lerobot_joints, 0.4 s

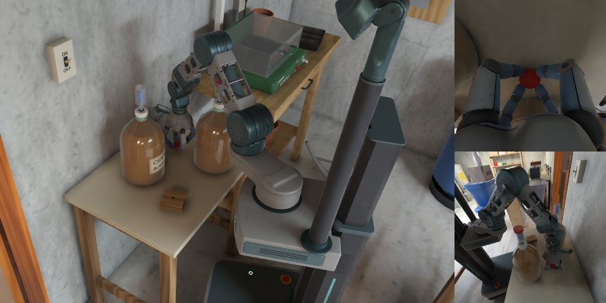R joints 44 -2 42 109 0 29 108, 456 -366 39, 0 -1 -100, -86 -50 0, 37, tips 0 -29 155, 28 0 155, 0 26 154, -28 0 155. Torso joints 553. Base. Camera 162 996 1149, 5 -77 -63, -99 -14 9
{"j1.pos": 44.3, "j2.pos": -2.4, "j3.pos": 42.4, "j4.pos": 108.8, "j5.pos": 0.3, "j6.pos": 28.6, "j7.pos": 107.8, "grip.pos": 23, "thumb_x.pos": 0.0, "thumb_y.pos": -29.3, "thumb_z.pos": 155.1, "index_x.pos": 27.6, "index_y.pos": 0.0, "index_z.pos": 154.9, "middle_x.pos": 0.0, "middle_y.pos": 26.5, "middle_z.pos": 154.4, "ring_x.pos": -27.7, "ring_y.pos": 0.0, "ring_z.pos": 154.9, "t1.pos": 553.0, "forward.pos": 0.0, "left.pos": 0.0, "turn_left.pos": 0.0}

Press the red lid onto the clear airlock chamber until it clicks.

{"j1.pos": 43.7, "j2.pos": -1.7, "j3.pos": 31.9, "j4.pos": 111.2, "j5.pos": 0.1, "j6.pos": 36.1, "j7.pos": 107.6, "grip.pos": 14, "thumb_x.pos": 0.0, "thumb_y.pos": -24.3, "thumb_z.pos": 153.5, "index_x.pos": 17.4, "index_y.pos": 0.0, "index_z.pos": 151.0, "middle_x.pos": 0.0, "middle_y.pos": 17.3, "middle_z.pos": 150.9, "ring_x.pos": -17.2, "ring_y.pos": 0.0, "ring_z.pos": 150.9, "t1.pos": 553.0, "forward.pos": 0.0, "left.pos": 0.0, "turn_left.pos": 0.0}
